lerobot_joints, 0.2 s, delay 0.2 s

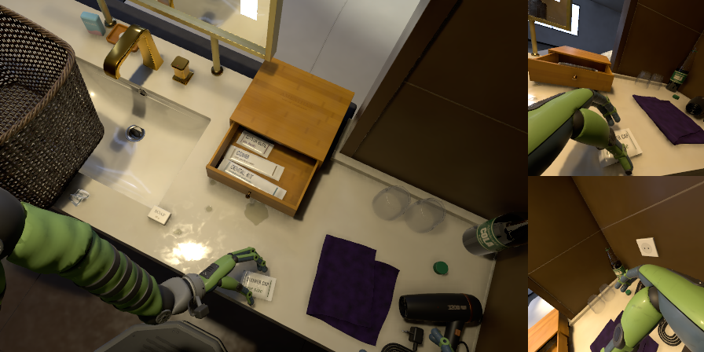R joints 2 -17 -27 142 -40 -16 75, 497 -399 261, 66 52 -53, 61 -79 -2, 118, tips 15 -28 141, 23 110 144, 6 110 144. L joints -16 49 11 135 5 -54 26, 501 -121 25, 12 -72 -68, -99 -9 -8, 66, tips 15 -2 145, 23 -83 144, 6 -83 144. Torso joints 422. Camera 415 -125 962, 35 11 -93, 43 -90 6
{"right_j1.pos": 1.5, "right_j2.pos": -16.6, "right_j3.pos": -26.9, "right_j4.pos": 142.3, "right_j5.pos": -40.2, "right_j6.pos": -15.9, "right_j7.pos": 74.9, "right_grip.pos": 100, "right_thumb_x.pos": 15.1, "right_thumb_y.pos": -27.7, "right_thumb_z.pos": 140.8, "right_index_x.pos": 23.2, "right_index_y.pos": 110.2, "right_index_z.pos": 143.8, "right_middle_x.pos": 6.2, "right_middle_y.pos": 110.4, "right_middle_z.pos": 143.8, "left_j1.pos": -16.5, "left_j2.pos": 48.8, "left_j3.pos": 10.9, "left_j4.pos": 134.9, "left_j5.pos": 5.4, "left_j6.pos": -53.7, "left_j7.pos": 26.0, "left_grip.pos": 56, "left_thumb_x.pos": 15.4, "left_thumb_y.pos": -1.5, "left_thumb_z.pos": 145.2, "left_index_x.pos": 23.0, "left_index_y.pos": -82.9, "left_index_z.pos": 143.6, "left_middle_x.pos": 6.1, "left_middle_y.pos": -82.9, "left_middle_z.pos": 143.8, "t1.pos": 421.8}

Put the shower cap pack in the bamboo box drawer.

{"right_j1.pos": 1.4, "right_j2.pos": -16.6, "right_j3.pos": -27.0, "right_j4.pos": 142.3, "right_j5.pos": -40.3, "right_j6.pos": -16.0, "right_j7.pos": 74.9, "right_grip.pos": 100, "right_thumb_x.pos": 15.1, "right_thumb_y.pos": -27.7, "right_thumb_z.pos": 140.8, "right_index_x.pos": 23.2, "right_index_y.pos": 110.1, "right_index_z.pos": 143.8, "right_middle_x.pos": 6.2, "right_middle_y.pos": 110.4, "right_middle_z.pos": 143.8, "left_j1.pos": -16.7, "left_j2.pos": 50.7, "left_j3.pos": 10.7, "left_j4.pos": 134.1, "left_j5.pos": 5.3, "left_j6.pos": -54.8, "left_j7.pos": 25.9, "left_grip.pos": 56, "left_thumb_x.pos": 15.4, "left_thumb_y.pos": 1.1, "left_thumb_z.pos": 144.2, "left_index_x.pos": 23.0, "left_index_y.pos": -82.7, "left_index_z.pos": 143.6, "left_middle_x.pos": 6.1, "left_middle_y.pos": -83.3, "left_middle_z.pos": 143.7, "t1.pos": 421.8}
